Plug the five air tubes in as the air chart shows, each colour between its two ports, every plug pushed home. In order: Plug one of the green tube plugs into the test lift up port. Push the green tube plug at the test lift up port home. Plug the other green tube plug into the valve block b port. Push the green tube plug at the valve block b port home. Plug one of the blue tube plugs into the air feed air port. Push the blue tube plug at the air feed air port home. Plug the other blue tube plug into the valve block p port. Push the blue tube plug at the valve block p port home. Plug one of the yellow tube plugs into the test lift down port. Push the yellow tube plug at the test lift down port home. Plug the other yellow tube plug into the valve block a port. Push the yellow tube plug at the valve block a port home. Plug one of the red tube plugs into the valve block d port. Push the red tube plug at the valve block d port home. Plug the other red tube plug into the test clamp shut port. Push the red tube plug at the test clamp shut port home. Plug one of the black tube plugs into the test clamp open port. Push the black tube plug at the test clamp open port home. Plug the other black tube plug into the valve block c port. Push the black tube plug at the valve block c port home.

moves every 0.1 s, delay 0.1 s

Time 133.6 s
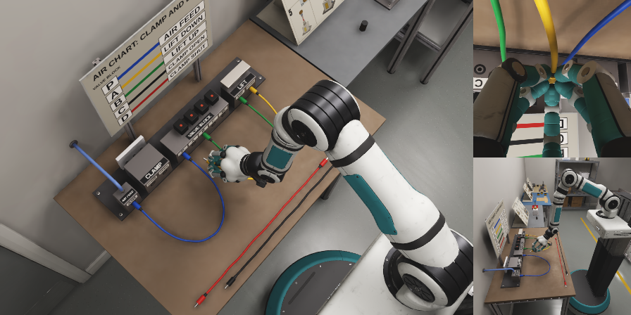C568 R485835377439572534421443477008t500486646i514498646m506509644r494509645l490496644e540690341

R490507518498514498500
R491507515499512498500
R492506511499508498500
R494504508499505498500
R498502504
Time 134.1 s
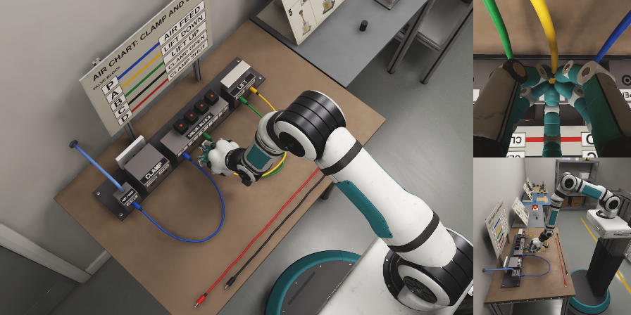C568 R480839386450575544416446496008t500486646i514499646m506509644r494509645l490496644e534695338

Rt500503499i494499498m499499500r501498499l501501500
R501499500
hold
Rt500504498i493499497m498498499r502498499
R497499502
R494499504
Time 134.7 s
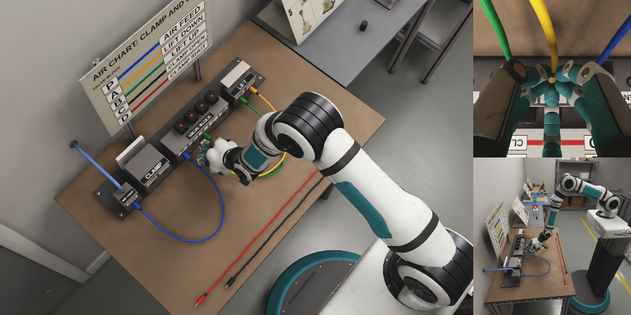C568 R480840386451575544415447497008t500486647i515499647m506509645r493509645l490496645e534696338

R494499504
R496499504
R498499503
R499499502
R499499502
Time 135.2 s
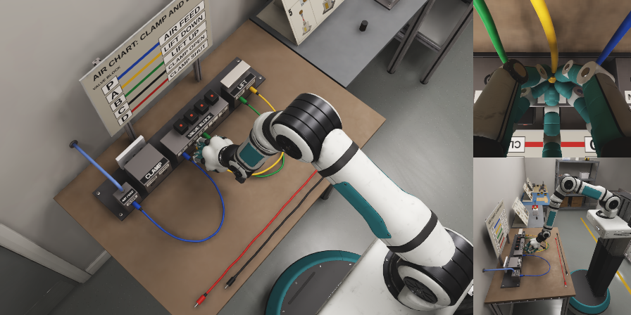C568 R477840388451575544415447497008t500486647i515499647m506509645r493509645l490496645e533697338

R499499503
R499499503
R498499503
R498498503i492499497m498497498r503497498l503502499
R498498503t500505497i491500496m497496498r503496497l504502498
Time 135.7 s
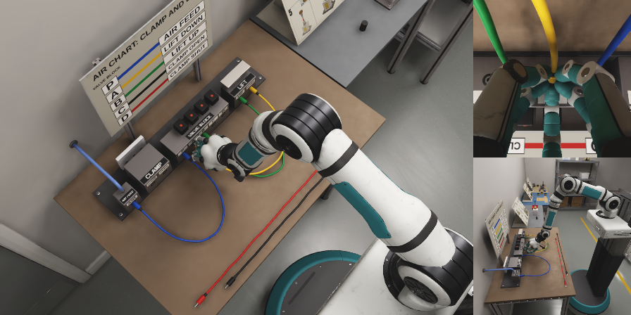C568 R476840390451575544415447497008t500486647i515498647m506509645r493509645l490496645e533697338

Rt500506497
Ri490501496
Rr503496498
hold
hold
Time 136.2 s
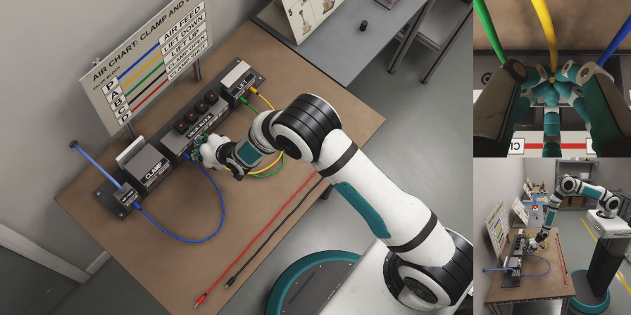C568 R475840390451576544415447497007t500486647i514498647m506508645r494508645l491496645e533697338

R499499502
R498499504m497496497
R497498504
Rm497497497
Rt500502498i494499497m500500499r501499499l500501499
R499498502t500496499i502497498m504506501r497505500l493499501
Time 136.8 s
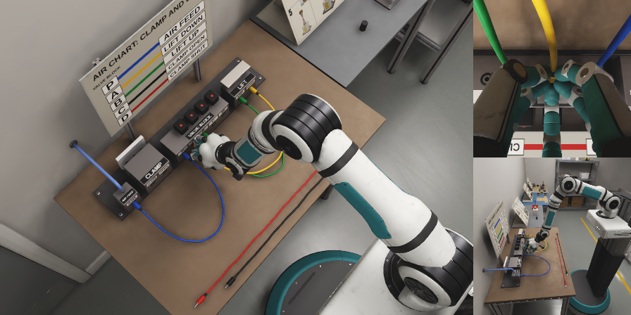C568 R475840390452576544415447497007t500486647i514498647m506508645r494508645l491496645e533698338

R500498501t500493500i506495499m507510502r494510501l489498502
R501499500t500493500i507496500r494509501l489498502
R503501499t500494500i506497500
R503503498t500500501i501499501m500501501r499501501l499500501
R502503498t500502500i498500500m499499500l501500500
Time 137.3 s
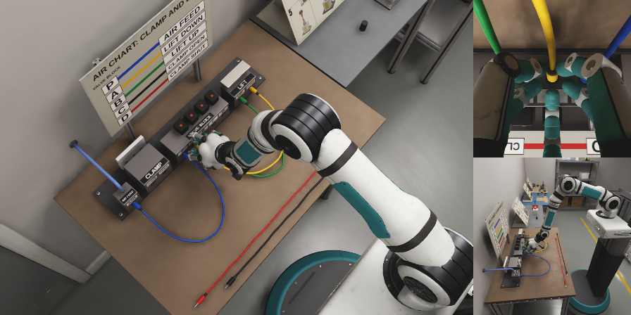C568 R474840391451575544415447497027t500478646i521493646m513517646r488517646l480494646e533698338

R502502499
Ri498501500
hold
Rt500501500i499501500m499499500r501499500l502500500
Rt500505500i496502500m497496500r503496500l505501500
Ri495502500
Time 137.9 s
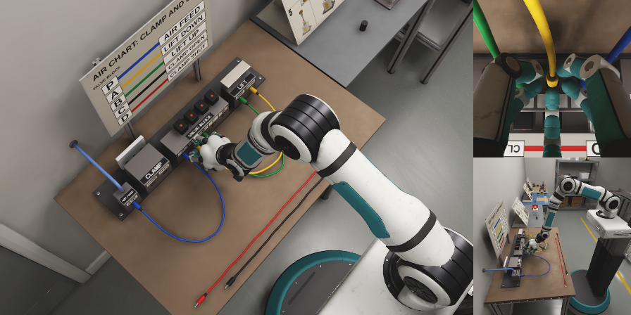C568 R475841390451575544415447497024t500480646i519494647m512516647r489516647l481494647e533699338

Rt500505500m497496500r503496500l505502500
Rt500502499i497501498m498497498r502497498l503501498
Rt500507496i489503494m494492494r506491494l510504494
Rt500512494i482505490m490487491r510486490l515505491
Rt500513493i481505489m490487491r511485489l515505491
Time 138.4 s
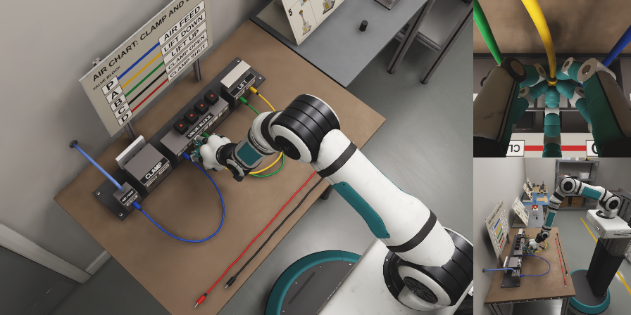C568 R475841390451575544415447497010t500485646i515496646m506508643r492511645l491497643e533699338

hold
R500500501
R499499502
R497499504
R495499505
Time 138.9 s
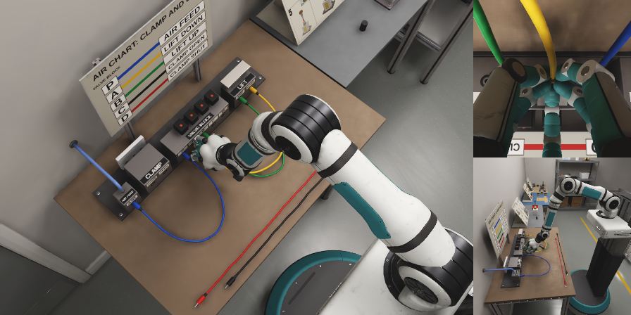C568 R475841390451575544415447497008t500486646i514497646m506507644r493509645l492496643e533698338

R494499507
R493499507
R493499507
R494499507
R496500505
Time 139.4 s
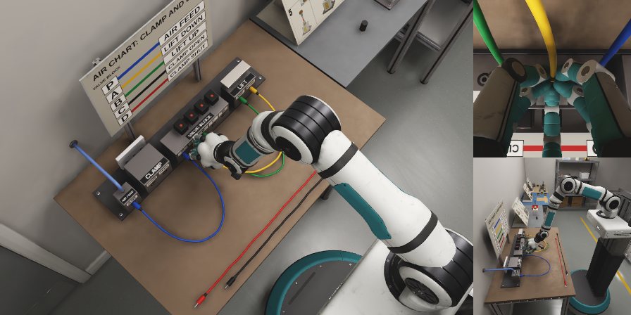C568 R473841391451576544415447497006t500485646i515497646m507506643r494508643l493495643e533699338

R496500505
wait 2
R498500503
R499500502
R501500500
R502500499r508490492
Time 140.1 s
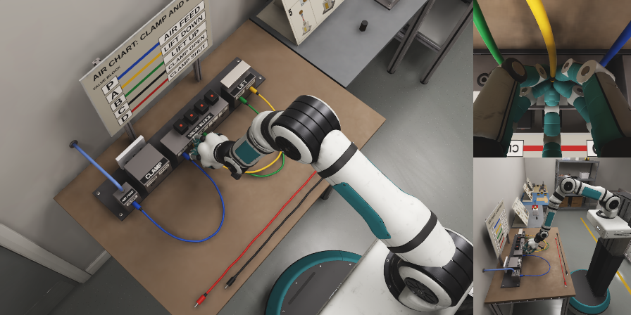C568 R473841391451575544415447497007t500485646i515497646m507506643r494508643l493495643e533699338

R502500499t500509495i486503492m494494495r505493495l506505496
Rt500502498i495500497m499502500r500501500l497502501
Rt500496500i503497500m504508502r495507502l490499503
R502499499i504496500m505509503r495508503l489498504
Rt500496501i504496501m505509504r496505502l490498504
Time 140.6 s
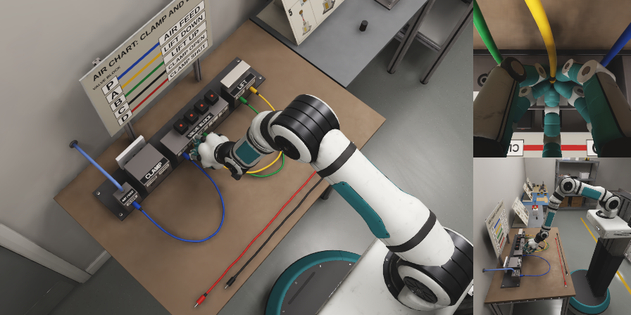C568 R474841391451575544416447497011t500484646i515497646m507508644r493510645l490496644e533699338

Rt500497501i503497501m503505502r497504502l495499502
R502498500t500495500i504498500m503504500r495506501l495499500
R503497499t500499500i501500500m501501500r496505501l499500500
R505494497t500496500i504499500m502503500r495507501l496499500
R506490495t500495500i506499500m503505500r496506500l494498500
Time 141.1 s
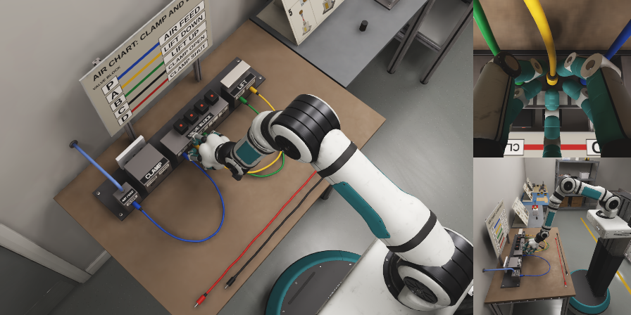C568 R474840391451575544415447497027t500478646i520493646m513517646r487517646l480494647e533698338

R508483493m503504500r498503500l495498500
R510475492
R513465490
R513459490
R509472493
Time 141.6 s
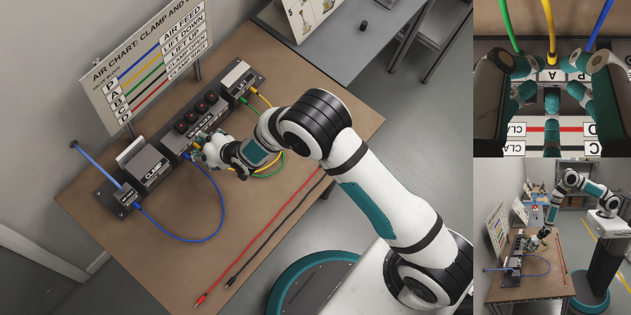C568 R479829387451575544415447497038t500473646i526492646m515521647r484522647l475492647e536686335

hold
hold
R500500501
hold
hold
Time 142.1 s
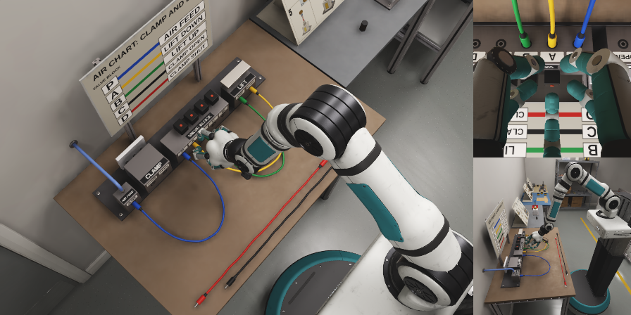C568 R481822385451575544415447497038t500473646i526492646m516522647r484522647l475492647e539680332

R502498500
R502498500
hold
hold
hold
R507499500500504500500
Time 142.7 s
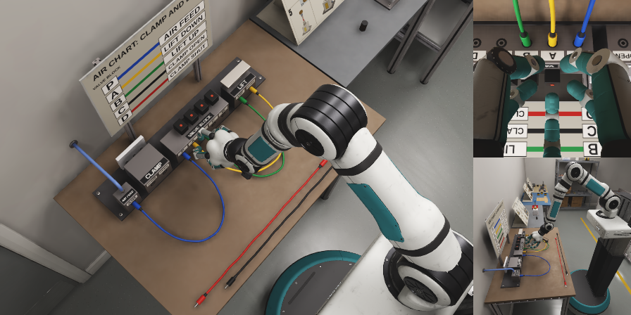C568 R481822385451575544415447497038t500473646i526492646m516522647r484522647l475492647e539680332

R513499499500508500500
R518499498500511500500
R523500498500514500500
R528500498500516500500
R531500498500518500500
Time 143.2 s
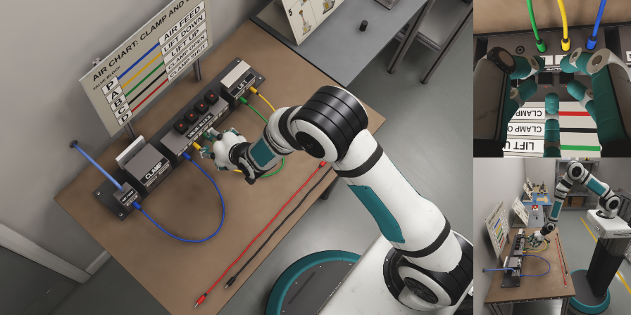C568 R488822384459575551416447511038t500473646i526492646m516522647r484522647l475492647e539678331

R532500497500519500500
R532501497501518500500
R533501497501518500500
R534502497501519500500
R533502497501519500500
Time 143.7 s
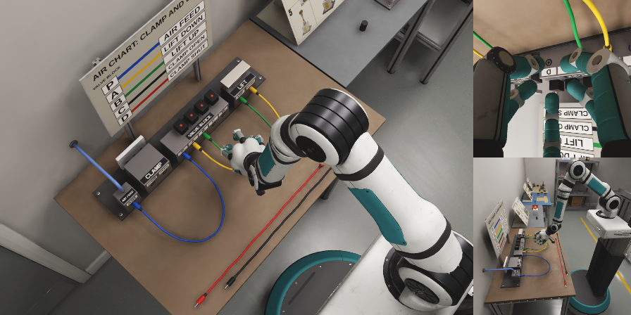C568 R506823383478575562425446538038t500473646i526492646m516522647r484522647l475492647e539677329

R533502497501519500500
R534502497501519500500
R535503497501518500500
R534504497501518499500
R535505497501519499500
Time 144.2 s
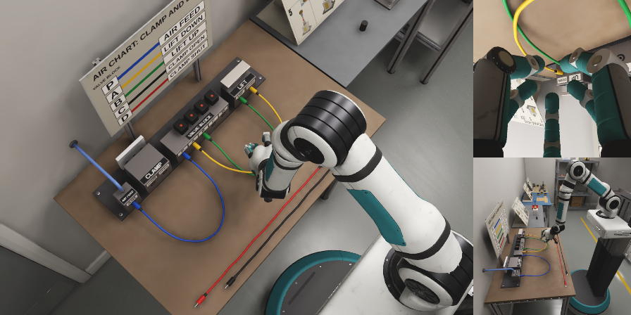C568 R524824382500574567443445561038t500473646i526492646m516522647r484522647l475492647e538678328

R535505497502519500500
R535506497502519500500
R535507497501518499500
R535508497501518499500
R536510497501519499500
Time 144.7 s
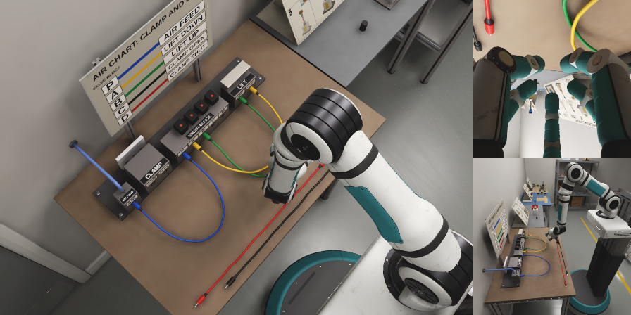C568 R543828380525572565466444576038t500473646i526492646m516522647r484522647l475492647e538681332

R536513497501518499500
R531514497501515499500
R526513497501513499500
R520512498501510500500
R514510499500506500500
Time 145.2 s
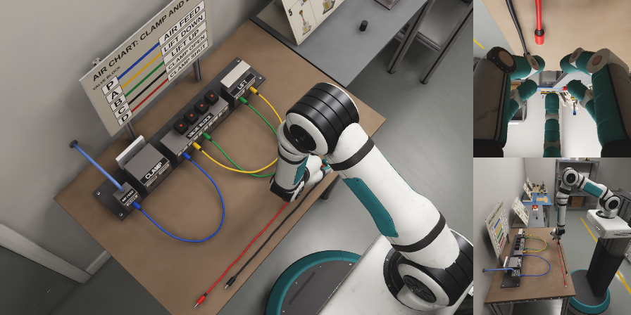C568 R562835378545570555491443581038t500473646i526492646m516522647r484522647l475492647e539690340

R507505499500503500500
hold
hold
hold
R501500500
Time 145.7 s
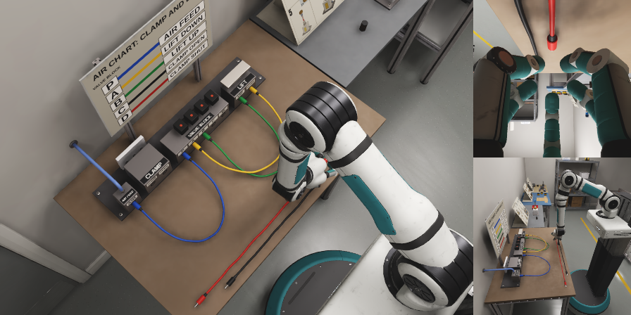C568 R565837378548570553495442582038t500473646i526492646m516522647r484522647l475492647e539692341

hold
R501500500
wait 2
R503506501
R504512503
R505517504
R505517505500500500500
R504514503
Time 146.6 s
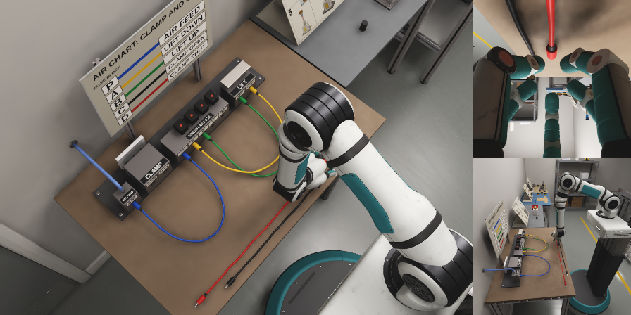C568 R566842379548570553495442582038t500473646i526492646m516522647r484522647l475492647e538697343

R502509501t500501500i499500500m499498500r501498500l502501500
R502505500m499499499r501499499l502501499
R502503501t500504498i494502497m496494497r504495497l507502497
R502503502t500501500i499500500m499499500r501499500l502500500
R503503503t500504501i497501501m498497501r502498501l503501501
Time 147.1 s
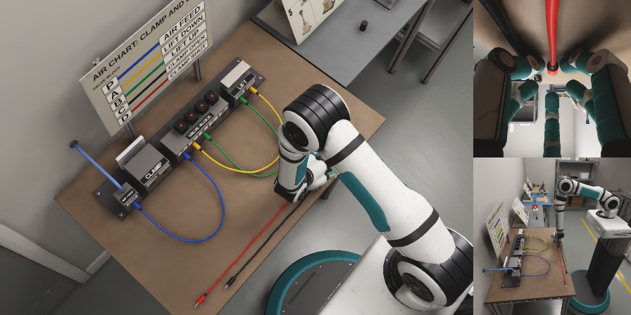C568 R567848380548570553494442582032t500475646i523493645m514519645r486519645l478493645e538702346

R503502502r501499501l502501501
R503503500t500504501i497501501m498497500r503496500l504501500
R502503500t500504500i496500500m497496500l505502500
R501503500t500504500i496500500m497496500r502496500l504501500
Rt500503501i497500501m497496500r502496500l504501500
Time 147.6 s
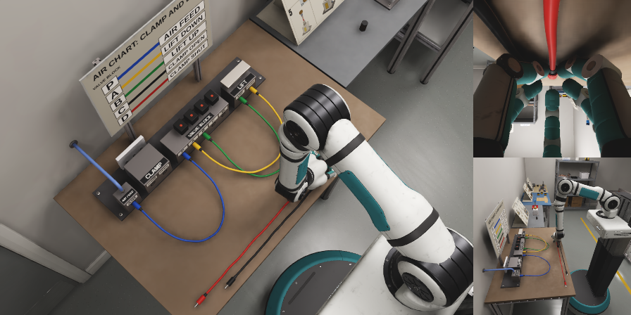C568 R567849381548570553495442582022t500483646i518496646m511516647r488516646l482494647e539703347

R501500500t500498501i502498501r502496500l503501500
R502497500t500504498i494500497m495494496r504494497l508503496
R502493500t500510494i485502492m491487491r509488492l515505491
R501486500t500513493i482504490m490486489r510487490l517506489
R501482499t500507497i489501495m496494496r504495496l507503496
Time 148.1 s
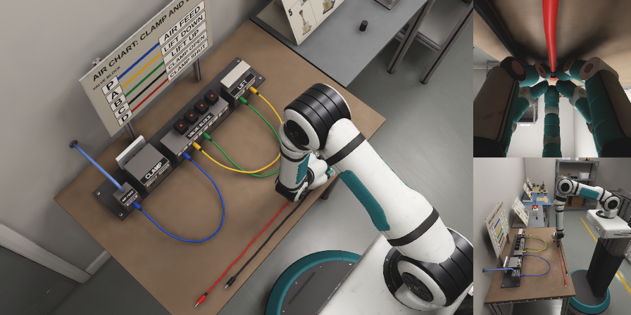C568 R568847381548570553495443582006t500487645i515498645m506507643r493509643l492497643e540700346

R501487500t500505498i491500496m497497498r502497498l503502498
Rt500506497i489500495m496495497r503495497l505503497
Rt500508496i487501494m495494496r505493496l507503496
Rt500505498i491500496m497497498r503496498l504502498
R500498500t500506497i490500495m496496497r504495497l505502497
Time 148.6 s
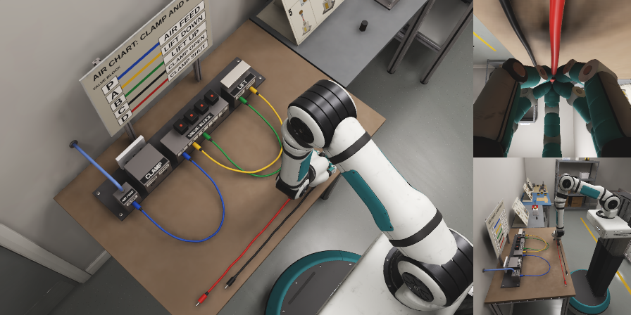C568 R568843381548570553495443582006t500487645i515499645m505507643r493509644l492497643e540697345

R496493501501497500500r503496497
R491488504501493499500t500504498i493499497m498498499r502498498l503502499
R486486506501489499500t500505498i492499497r502497498
R482487507501486499500i491499496m497497498l504502498
R480488508501484499500t500503499i494498498m499499500r501499500l501501500
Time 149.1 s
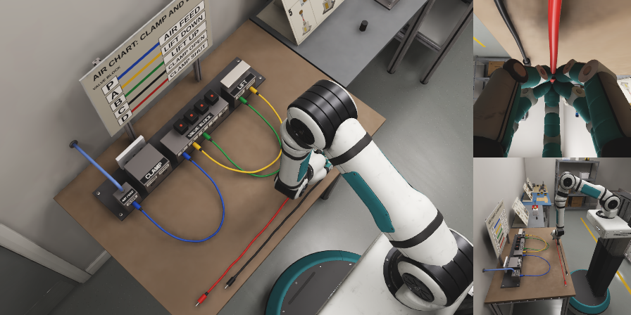C568 R563839383543569558486442580007t500487646i515498646m506507644r493510644l492497644e540694343

R479489509501482500500
R479491509501482500500
R479493510500482500500t500504498i493499497m498498499r502497498l503501498
R479494510500481500500
R480495509500481501500
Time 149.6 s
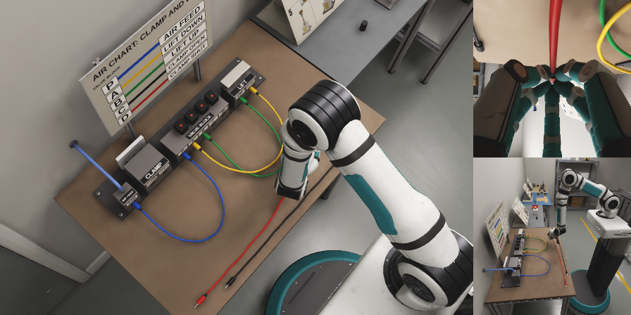C568 R551834388523568570460441571008t500487646i516498646m506508645r492510645l491497645e540690341

R479496509500482501500t500505498i492499497m498497498r503496498l504501498
R479497509500482501500t500504498m499498499r502497499l502501499
R479497510500481500500i494499498m499499499r502498499
R480498510499481500500t500505498i492499497m498498499r503497498l503501499
R479499510499482501500t500506497i491500496m497497498r503496497l504502498
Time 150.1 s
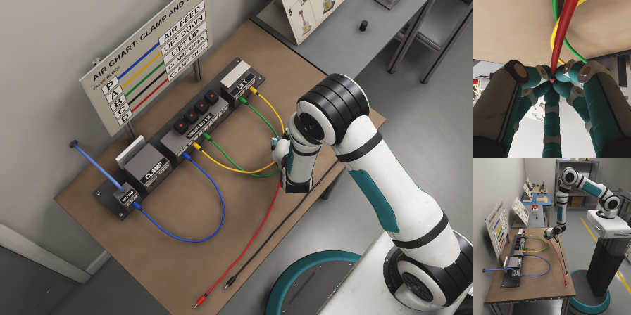C568 R536832394495568573437441550007t500487646i516498646m506507645r493510645l491497645e545688344

R479500511499482501500i490500495m497496497r504495496l505502497
R479500511499481500500t500506497i490500495r504494497l505502497
R479500511499481500500r504495497
R479502511499481500500
R478503511499481500500
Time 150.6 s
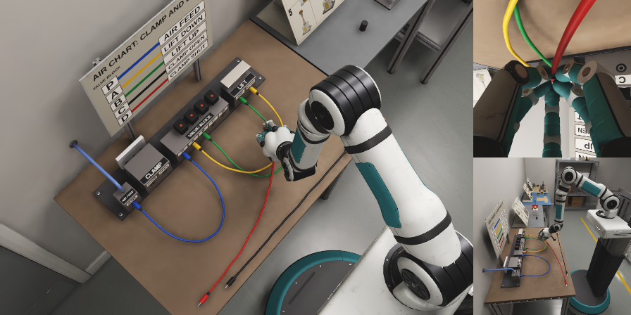C568 R525832400473569567424442530006t500487646i515499646m505507644r493510645l492497644e549688347

R478503512498482500500t500505497i491499496m498497498r503496497l503501498
R478504512498482499500i492499497m498498499r502497498
R478505513498482499500
R477507513498483499500m498497498
R480507513498485498500i491499496m497497498r503496497l504502498
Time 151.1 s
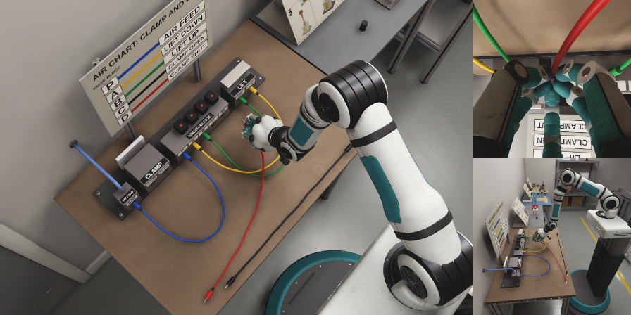C568 R511835406453572552417444504007t500487646i515499647m505507645r493510645l492497644e553691352

R484508511498488498500
R488506509498492499500
R493505506499495499500t500505498i492499497m498498499r503497498l503501499
R497502503t500503499i494498498m499500500r501498500l501500500
R499500500499499500500r501498499
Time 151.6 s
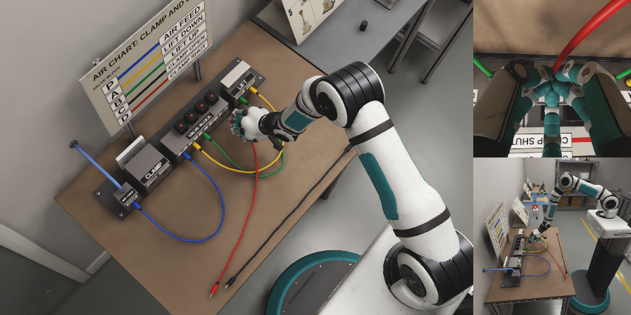C568 R503840412447575540416447489006t500487647i515499647m505506645r493510645l492497645e554698355

R500499499t500504498l502501499
Ri493499497m499499499r502497498
R501499500t500503498i495498498m500501500r501498499l501500499
R498498502t500503499r501499500l500501500
R495498505i496498498m501501501l499500500
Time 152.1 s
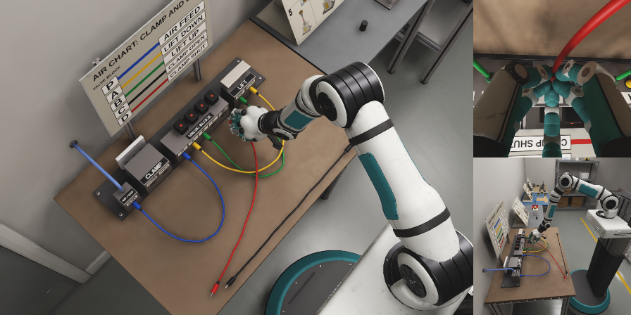C568 R502840412447575539416446489007t500487647i516498647m505507645r492510646l491497645e554698355

R495499505t500502499
R497499503i496498499
R497498502r501499499
R497498502
R498499502m500501500
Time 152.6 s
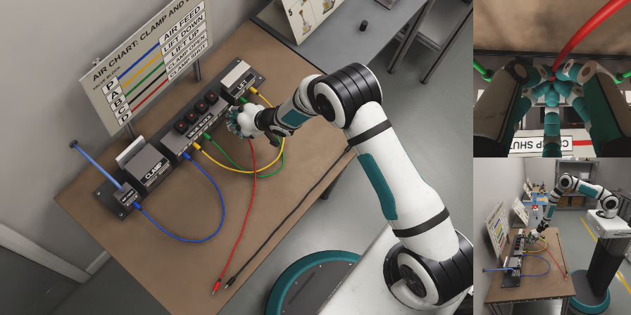C568 R500840414447575539416446489009t500486647i516498647m506508646r492511647l490497645e553699355

R498499502
R497499502501500500500
R496499502
R496498503
R495498504t500504499i495500498m499499500r501498499l501500500
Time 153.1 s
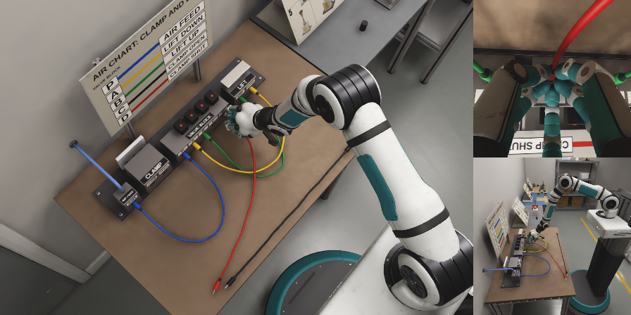C568 R499840415447575539416447489010t500485647i516497648m506509646r492511646l490497645e553699355

Rt500505498i494500497m499498499l502501499
hold
Rt500500499i498500499m502503501r500499500l497499501
Rt500499500m502503501
hold
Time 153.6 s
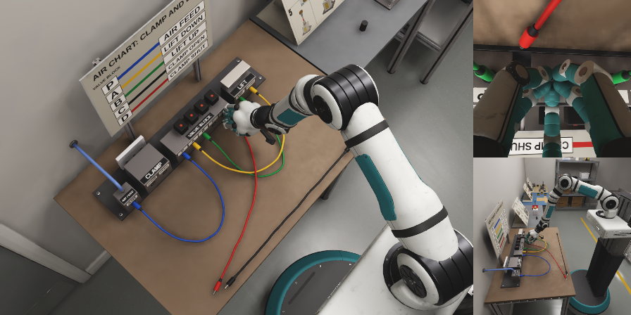C568 R497840416447575539416447488008t500488647i513496646m506508646r492511646l490497645e552700355

Rr501499500
hold
hold
hold
hold
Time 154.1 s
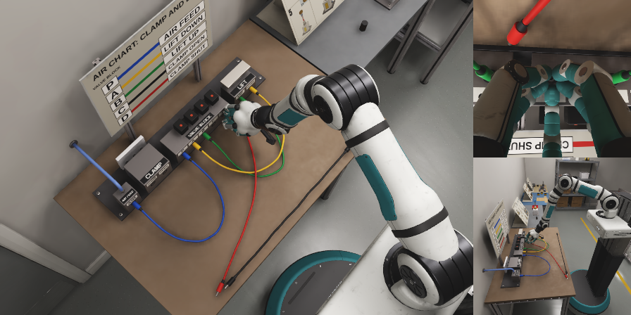C568 R497840416447575539416447488011t500487647i513496646m508511646r492511647l488496646e552700355

hold
hold
hold
hold
hold
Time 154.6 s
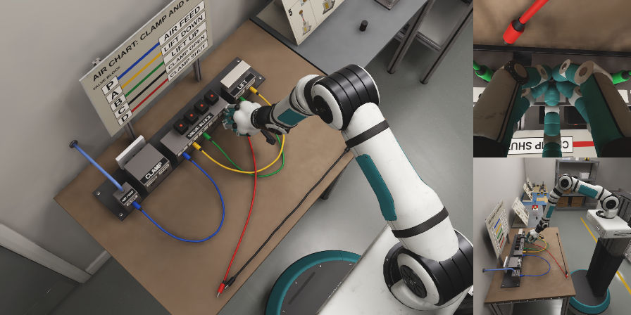C568 R497840416447575539416447488011t500487647i513496646m508511646r492511647l488496646e552700355

R502499500500503501500t500498500i502499500m501501500r499501500l498499500
R504499500500506501500t500495500i505498500m503504500r497504500l495498500
R506499500501510501500t500492500i508497500m505507500r495507500l492497500
R508499500502513502500t500490500i510497500m507509500r494509500l489497500
R509500500502515502500t500491500i509497500m506508500r494508500l490497500
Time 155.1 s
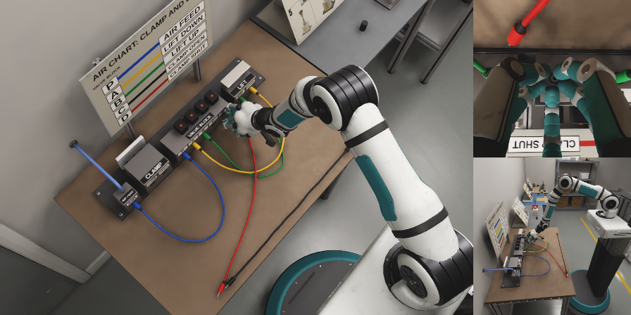C568 R499840416449574544416446496018t500482647i516495646m510514646r490514647l484495646e551699354

R510501500502517502500
R510502500503518501500i504499501
R510502500503518501500
R510503500503517501500
R510505500502516501500
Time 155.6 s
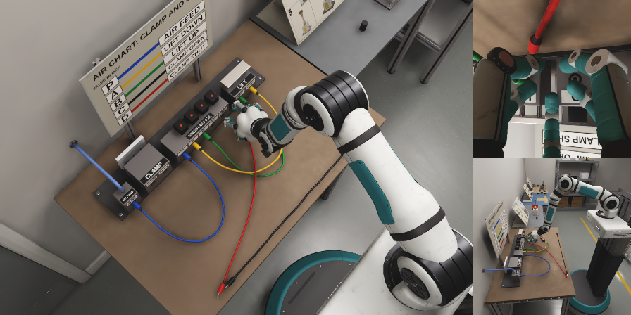C568 R504840417464571561420443519037t500473647i525492647m516521646r484521647l474492646e547700351

R508508500502514501500
R506509501502511501500
R504510500501507500500
R502509501t500502500i498501500m499499500r501498500l501500500
R501507501t500501499i498501499r501499499
